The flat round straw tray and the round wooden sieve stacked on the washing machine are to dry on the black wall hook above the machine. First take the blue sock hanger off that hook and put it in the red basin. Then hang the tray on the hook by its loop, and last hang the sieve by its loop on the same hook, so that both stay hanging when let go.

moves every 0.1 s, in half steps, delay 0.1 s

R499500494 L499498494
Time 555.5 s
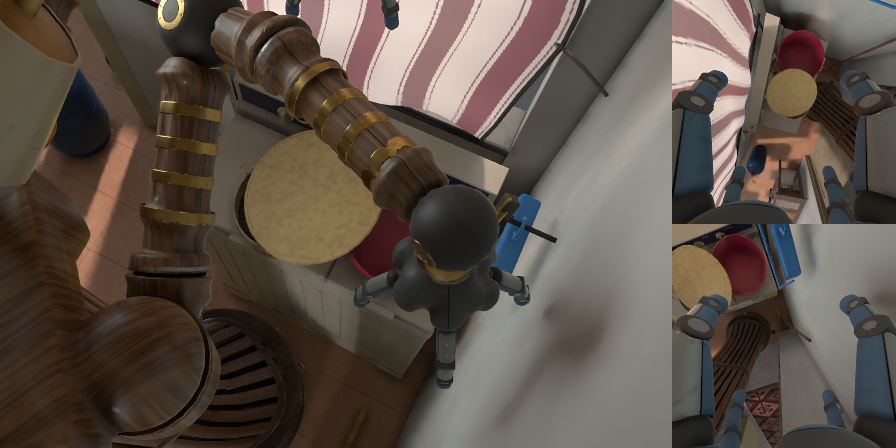C567 R537697304512599503498504400195t500390679i609500679m500609679r391500679e458643375 L507677430507600498554495416196t500610679i610500679m500390679r390500679e413645467

E500492
E500475
E500461
E500462
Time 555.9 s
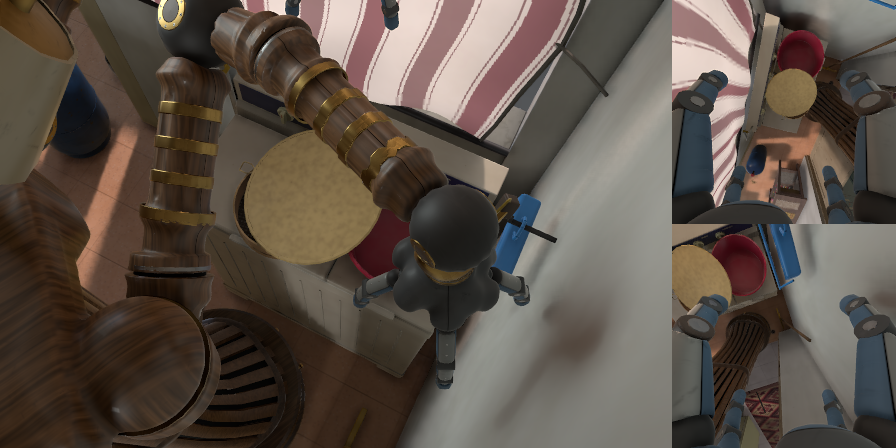C567 R537697303512599503498503400195t500390679i609500679m500609679r391500679e458643375 L507677430507600498554495416196t500610679i610500679m500390679r390500679e413645467

hold
hold
hold
hold
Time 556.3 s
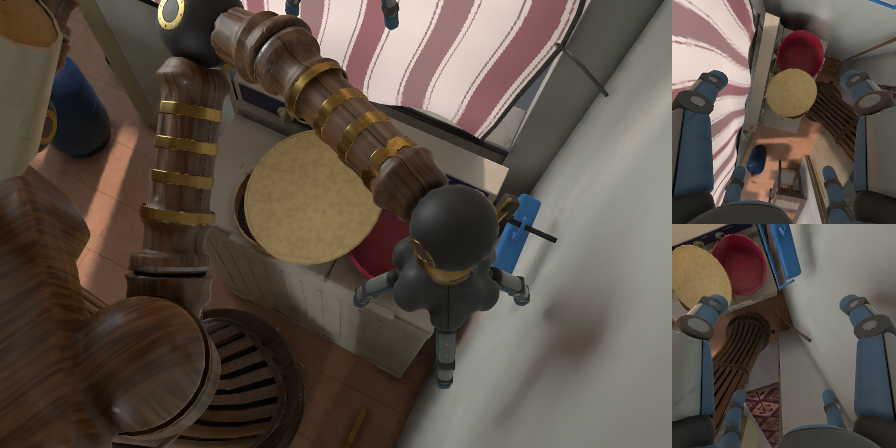C567 R537697304512599503498503400195t500390679i609500679m500609679r391500679e458643375 L507677430507600498554495416196t500610679i610500679m500390679r390500679e413645467

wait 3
L502504489498500496500
L507512481496500491500
L513522468492502483500
L518534457486504477500
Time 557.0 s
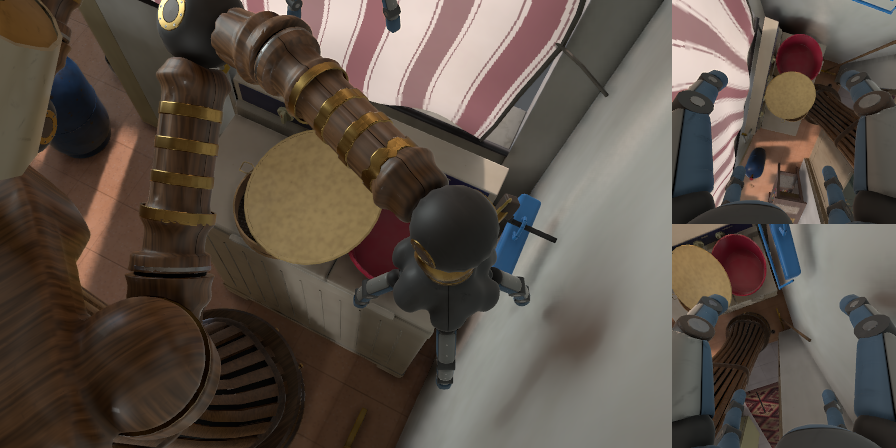C567 R537697303512599503498503400195t500390679i609500679m500609679r391500679e458643375 L508678429509600497554493416196t500610679i610500679m500390679r390500679e412647468

L525544445480504471500
L530552436476502466500
L534556434476502464500
L535556432473502464500
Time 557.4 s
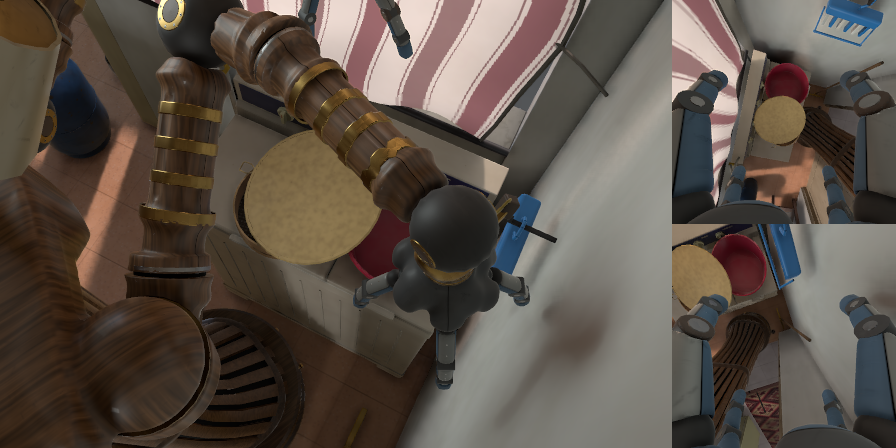C567 R537697303512599503498503400195t500390679i609500679m500609679r391500679e458643375 L514688417530594484548470418196t500610679i610500679m500390679r390500679e409660475

L534556430472502466500
L534554430472502466500
L537554429472500466500
L537556429471498468500
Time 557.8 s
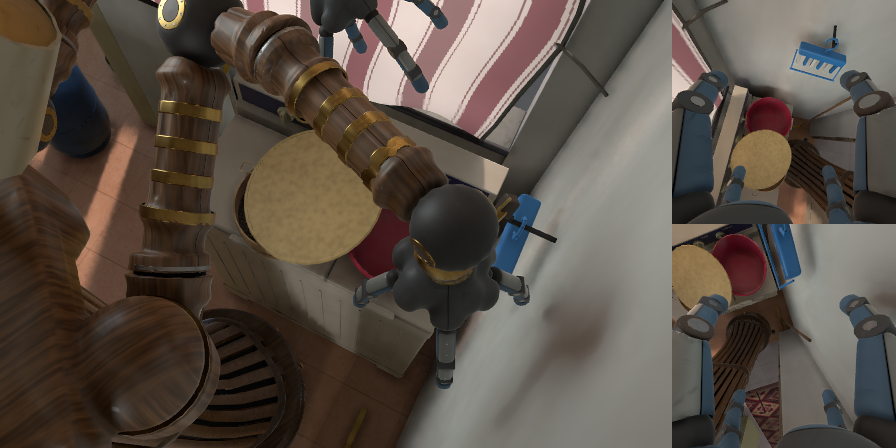C567 R537697304512599503498503400195t500390679i609500679m500609679r391500679e458643375 L523700402552578466536444426196t500610679i610500679m500390679r390500679e407683480

L537556429470496469500e506638490
L537556429469496471500
L538556427468494473500
L538556427466492474500
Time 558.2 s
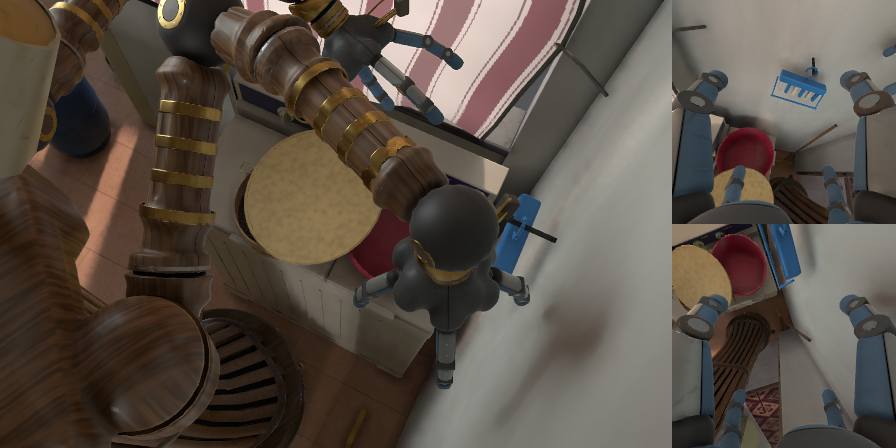C567 R537697303512599503498503400195t500390679i609500679m500609679r391500679e458643375 L532711388568555453523422441196t500610679i610500679m500390679r390500679e407711479

L534552430468490480500e509628456
L531548435468490483500e507622448
L528546440472490485500
L526544443472488488500
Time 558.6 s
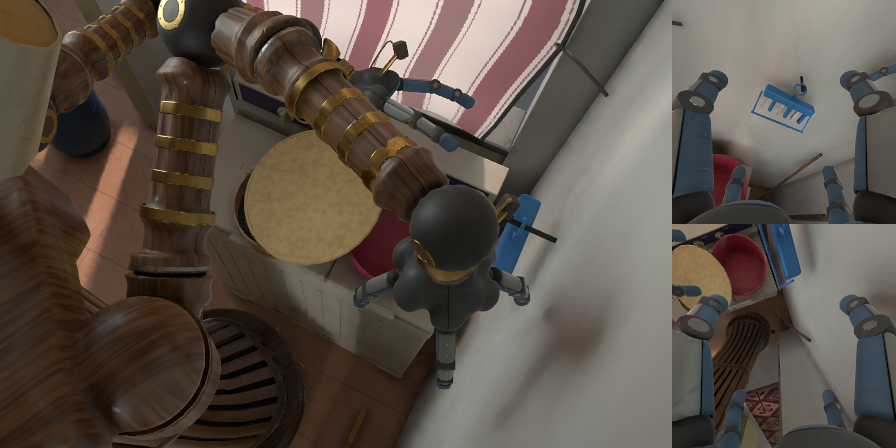C567 R537697303512599503498503400195t500390679i609500679m500609679r391500679e458643375 L540720375578535447514409461196t500610679i610500679m500390679r390500679e409739469

L527542446473488490500
L526540448473488490500
L525538449475486491500
L519530458480488495500
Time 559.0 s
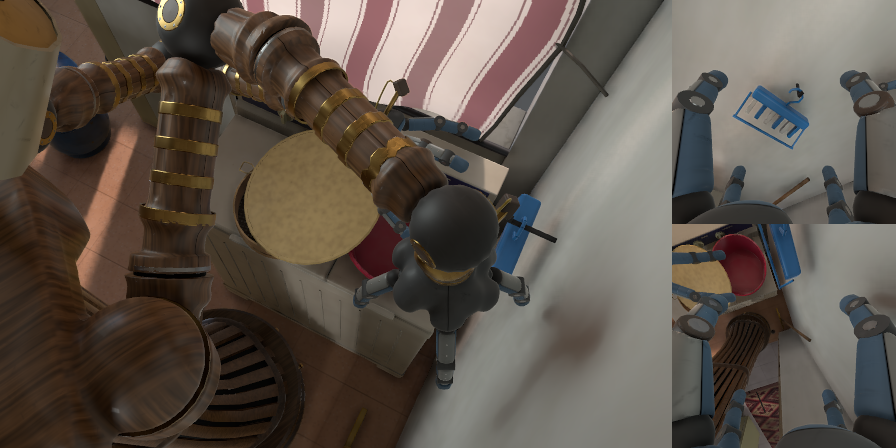C567 R537697303512599503498503400195t500390679i609500679m500609679r391500679e458643375 L546729364584516448508402482196t500610679i610500679m500390679r390500679e410766450

L511520471486492496500
L504510486492494497500
L500504496
R497498501
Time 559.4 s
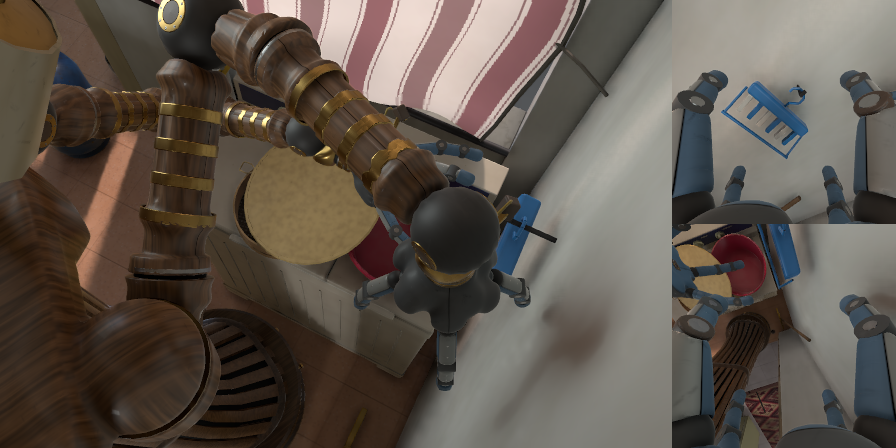C567 R537697303512599503498503400195t500390679i609500679m500609679r391500679e458644375 L550734356588506453505400496196t500610679i610500679m500390679r390500679e409780434

hold
hold
hold
hold
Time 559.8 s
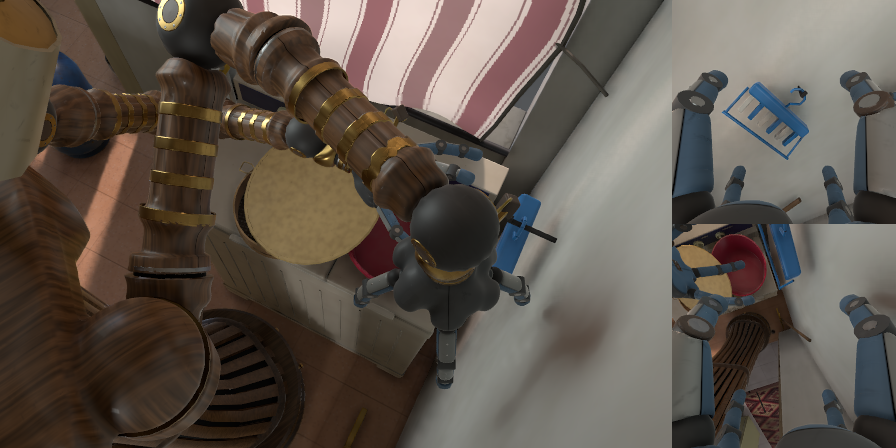C567 R537697304512599503498503400195t500390679i609500679m500609679r391500679e458644375 L550735357589506454504400496196t500610679i610500679m500390679r390500679e408780434

L497496493
hold
L496498495
hold
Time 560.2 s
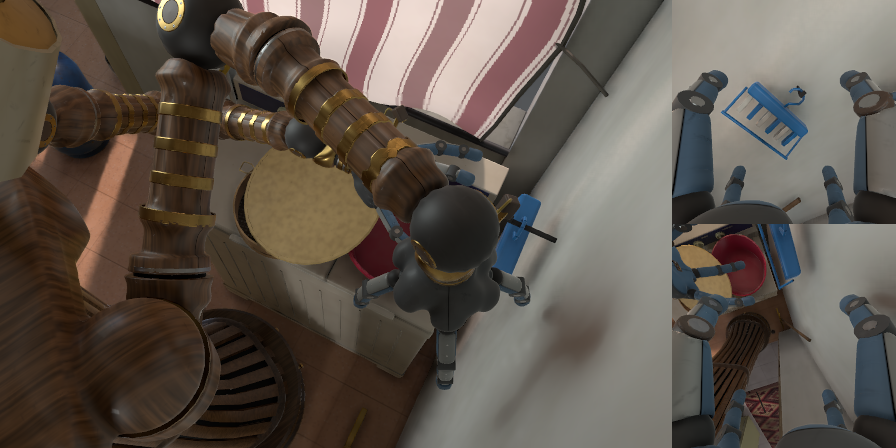C567 R537697303512599503498503400195t500390679i609500679m500609679r391500679e458644375 L550734356589506454504400496196t500610679i610500679m500390679r390500679e409780434

hold
L506502494
L516504486e518490504
L530508479
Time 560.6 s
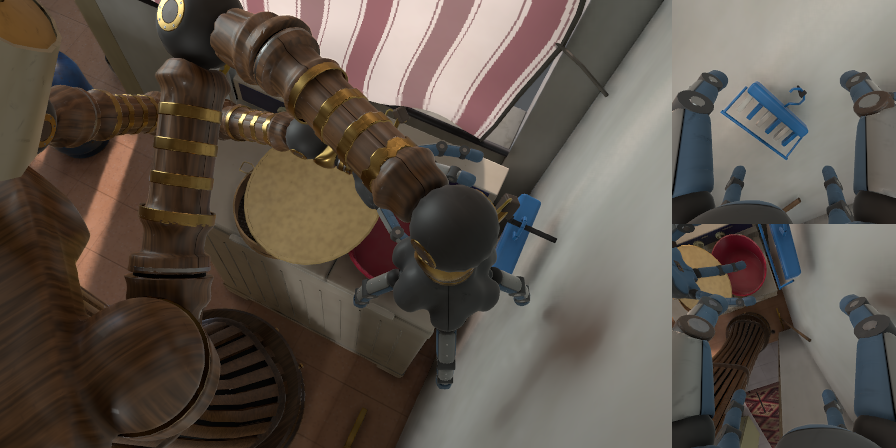C567 R537697303512599503498503400195t500390679i609500679m500609679r391500679e458644375 L551735355589506454505400496196t500610679i610500679m500390679r390500679e409781433

L543512473
L552514466
L553514465499498502500
L549512467
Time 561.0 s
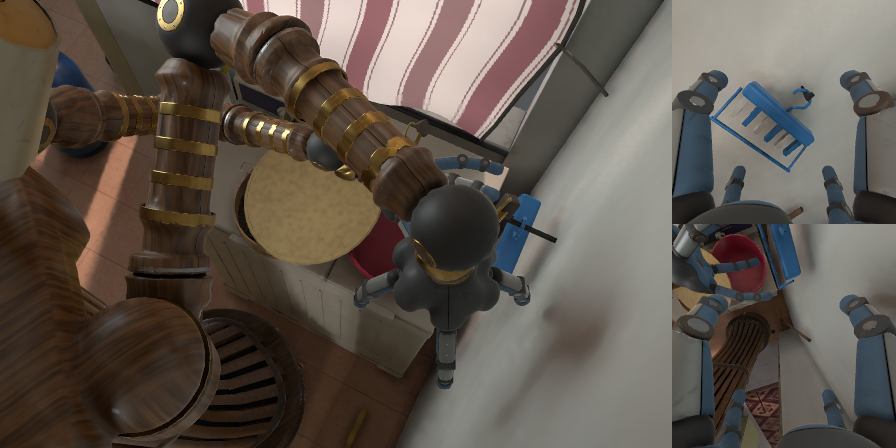C567 R537697304512599503498503400195t500390679i609500679m500609679r391500679e458644376 L560737351588506454505400496196t500610679i610500679m500390679r390500679e417779431

L544510471
L536506476e537484490
L531502481e532484494
L523498486
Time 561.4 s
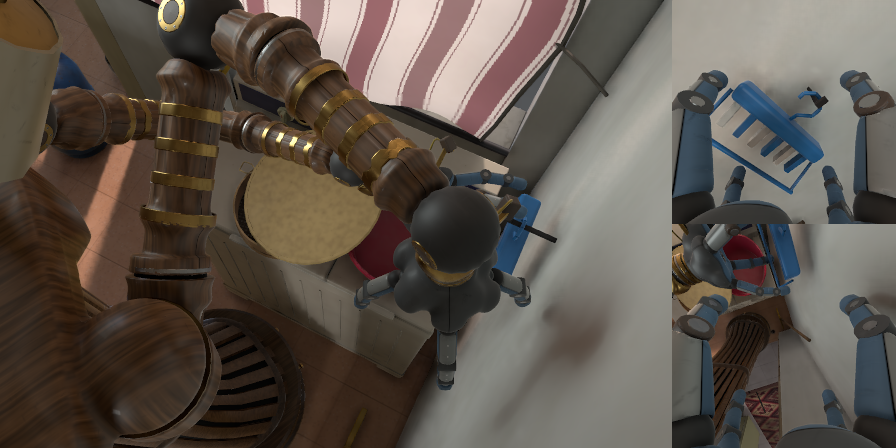C567 R537697303512599503498503400195t500390679i609500679m500609679r391500679e458644375 L571740344589507454506400497196t500610679i610500679m500390679r390500679e426777426

L517498487
L513498491
L507498493
L502498497
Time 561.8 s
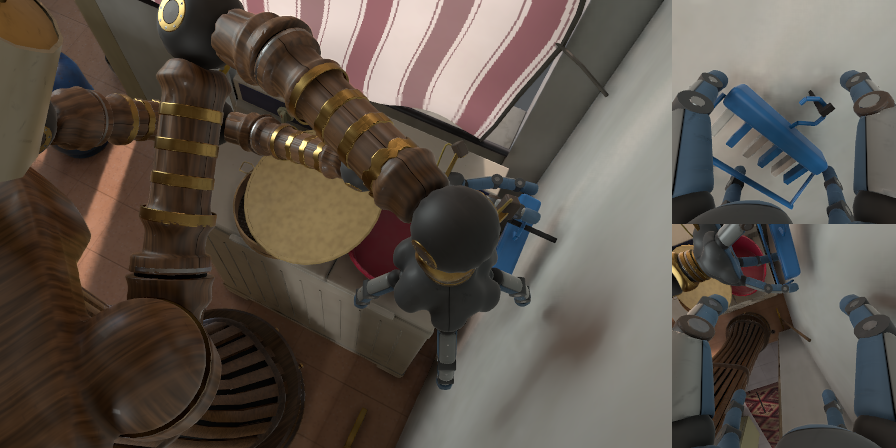C567 R537697303512599503498503400195t500390679i609500679m500609679r391500679e458644375 L575740342589506454506400497196t500610679i610500679m500390679r390500679e431775424

hold
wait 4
L497500501
hold
hold
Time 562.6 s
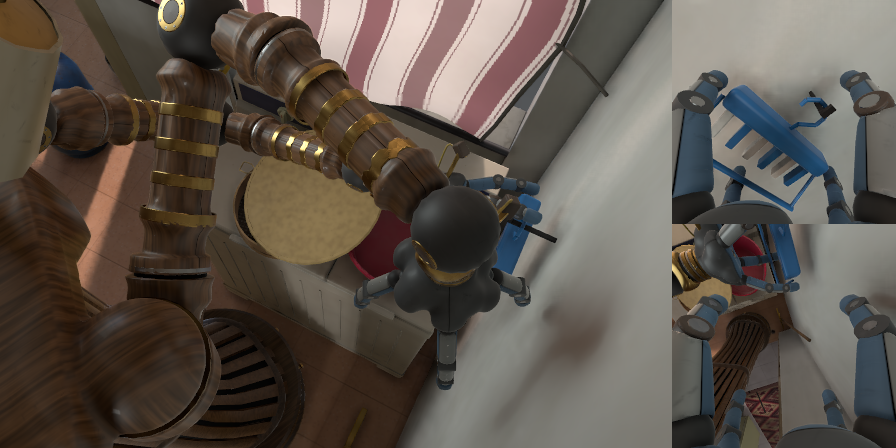C567 R537697303512599503498504400195t500390679i609500679m500609679r391500679e458644375 L576740342589506454505400497196t500610679i610500679m500390679r390500679e431775424

L497498498
hold
Lt500499500i497500501m500501500r503500501
Li494500502r506500502
Li494500502m500501500r506500502
Lt500499500i495500501m500502500r505500501
Lt500498500i496500501r504500501
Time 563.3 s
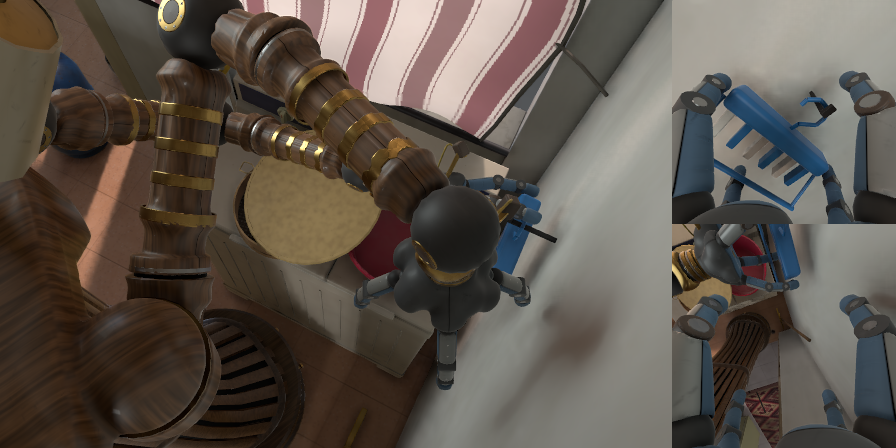C567 R537697303512599503498504400195t500390679i609500679m500609679r391500679e458644375 L576740342589506454505400497196t500609679i605500681m500391679r395500681e431775424

Li497500500m500502500r503500500
Lt500497500i497500500m500503500r503500500
Lt500497501i497500500r503500500
Lt500496501i496500500m500503500r504500500
Lt500496501i496500501m500504501r504500501
Li495500500r505500500
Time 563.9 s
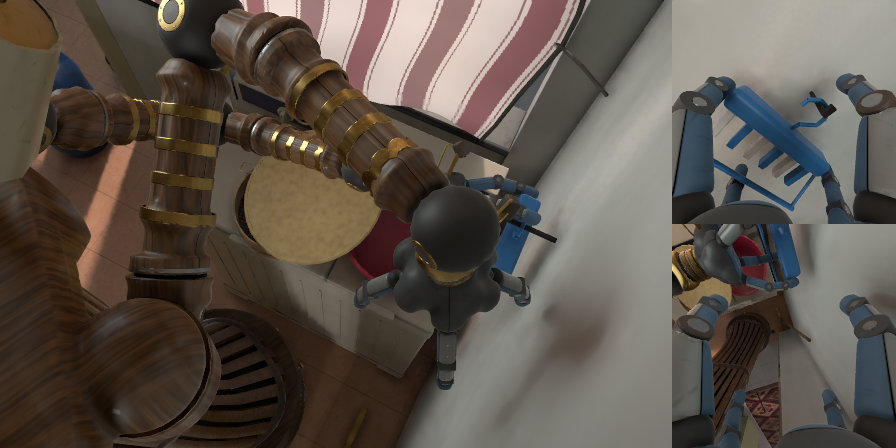C567 R537697303512599503498504400195t500390679i609500679m500609679r391500679e458644375 L576740342589506454505400497188t500604680i599500681m500396679r401500681e431775424

Lt500497500i494500501m500504500r506500501
Lt500497500i494500501
L497496498t500497500
L497494498t500496500m500503500
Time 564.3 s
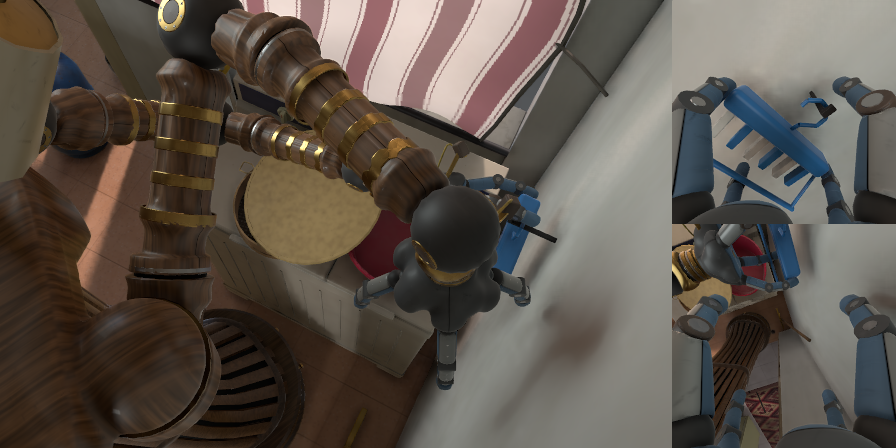C567 R537697303512599503498504400195t500390679i609500679m500609679r391500679e458644375 L576740342589506454505400497179t500599680i598500681m500401680r402500681e431775424

L497488498t500496500m500504500
L497482498
L492480502
L482482506
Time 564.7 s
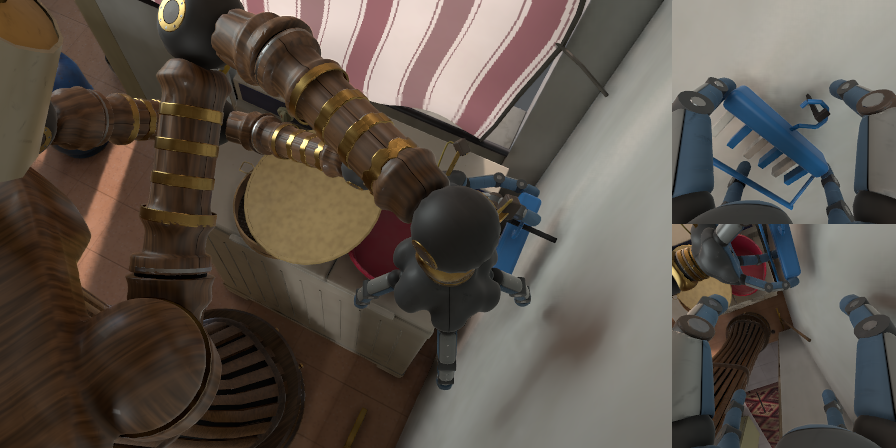C567 R537697303512599503498503400195t500390679i609500679m500609679r391500679e458644375 L576737342589507454506400497170t500594680i598499681m500405679r402499681e432774424

L471488513
L462494516
L453496523e465506525
L445500527502500501500e456506529
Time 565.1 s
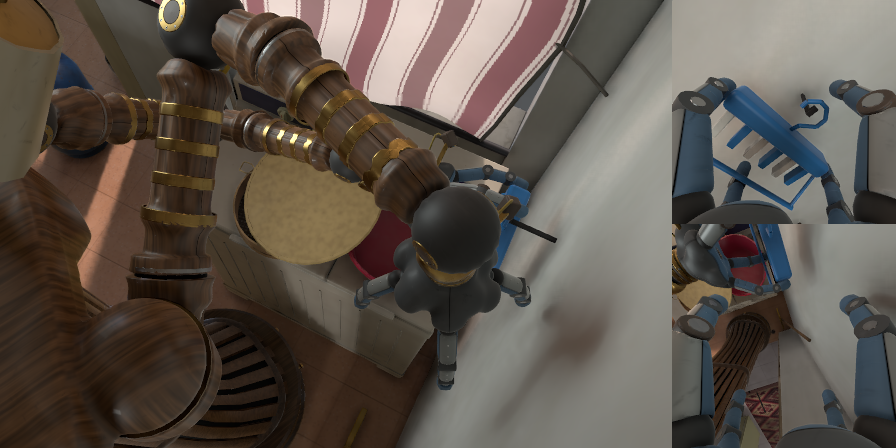C567 R537697303511599503498504400195t500390679i609500679m500609679r391500679e458643375 L569735345589506455505400497170t500594680i598499681m500405679r402499681e428776426

L451514533503500507500
L464534534506502513500
L483554534511502521500
L500570533515502528500
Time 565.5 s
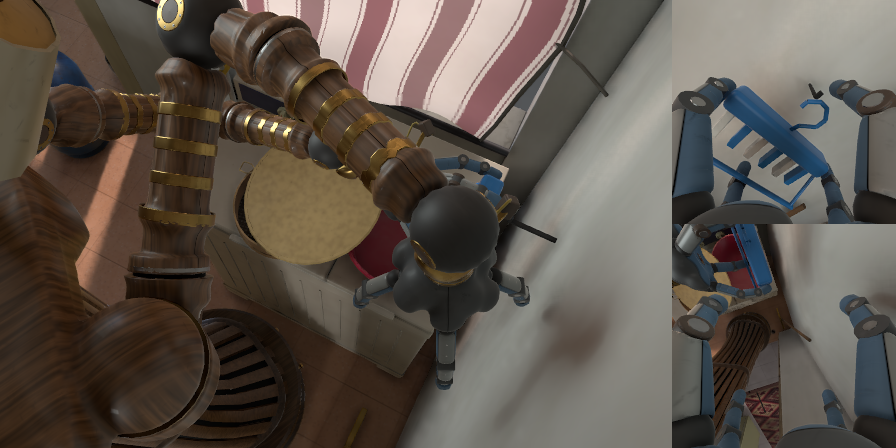C567 R536697303512599503498504400195t500390679i609500679m500609679r391500679e458643375 L560741353588514455512401493170t500594680i598499681m500405679r402499681e419777431

L509582534516502531500e518450551
L511584535517502534500
L510584537517502534500
L508582533518500532500
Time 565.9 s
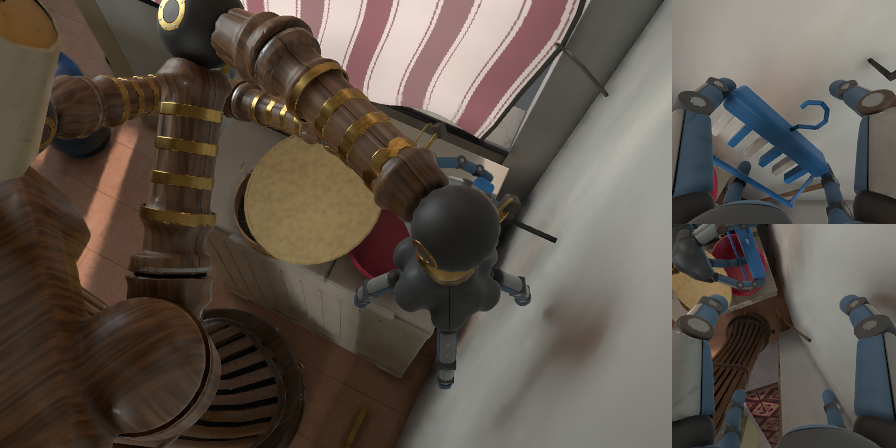C567 R537697304512599503498503400195t500390679i609500679m500609679r391500679e458644375 L562760361581539457534408482170t500594680i598499681m500405679r402499681e420769441

L506582532518500532500
L504582531518500532500
L503580530518500532500
L501580529518500532500
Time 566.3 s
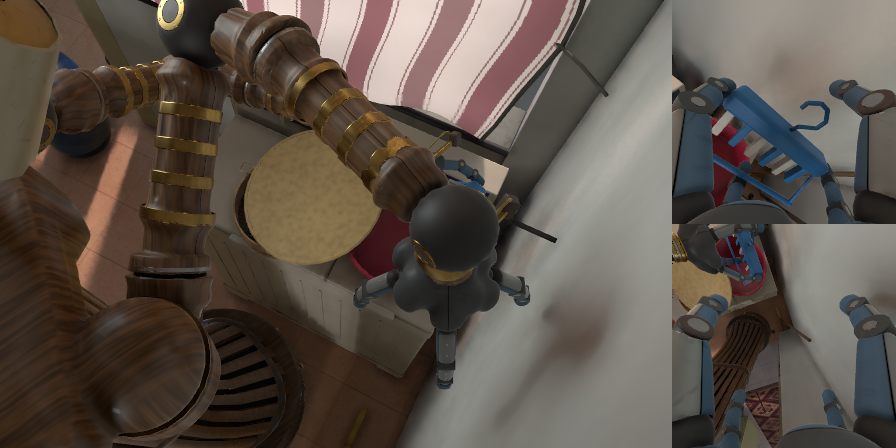C567 R537697303512599503498503400195t500390679i609500679m500609679r391500679e458643375 L563780369569562463555422471170t500594680i598499681m500405679r402499681e426761446

L499578528518500532500
L496576526518500532500
L494574525518498532500
L491572525518498532500
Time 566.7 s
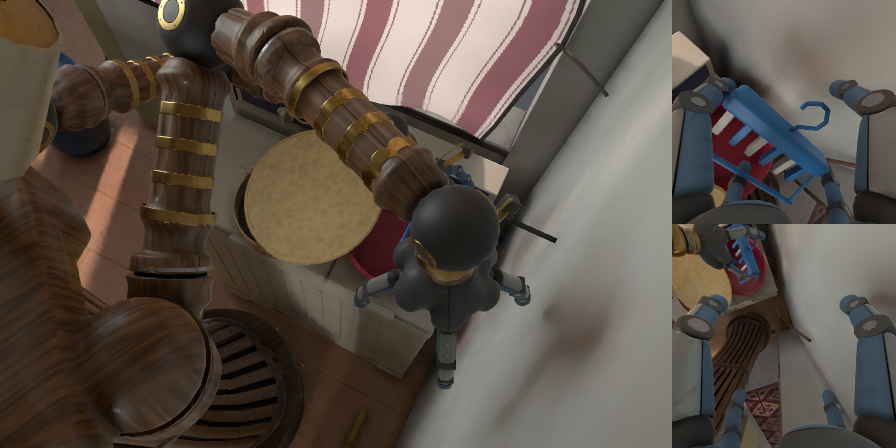C567 R537697303512599503498503400195t500390679i609500679m500609679r391500679e458643375 L563798376552581472572441462170t500594680i598500681m500405679r402499681e434753446

L490568524518498532500
L487566525519500533500
L487562525519500533500
L487560525518498532500
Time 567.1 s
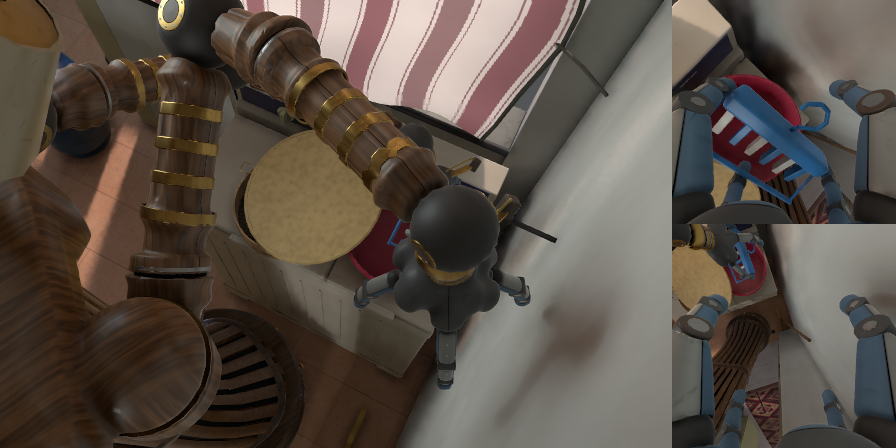C567 R537697303512599503498503400195t500390679i609500679m500609679r391500679e458643375 L560813381533593483582463457170t500594680i598500681m500405679r402500681e445747441

L485556524518498532500
L483552523519500531500
L486540519515500526500
L489528514510500518500
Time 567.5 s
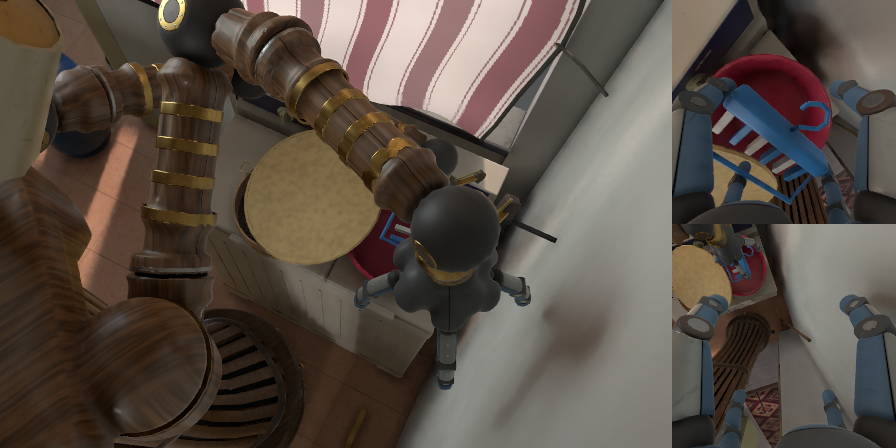C567 R537697303512599503498503400195t500390679i609500679m500609679r391500679e458643375 L556828388506600497589493454170t500594680i598500681m500405679r402500681e456742432

L493514507506500509500
hold
hold
L497496501
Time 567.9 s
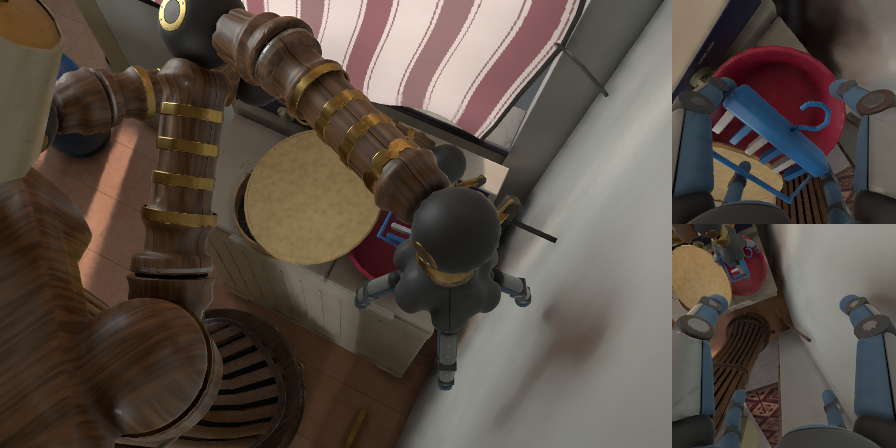C567 R537697303512599503498504400195t500390679i609500679m500609679r391500679e458643375 L555831390500600500589500454170t500594680i598500681m500405679r402500681e460741428

hold
hold
L498506499
L500516500
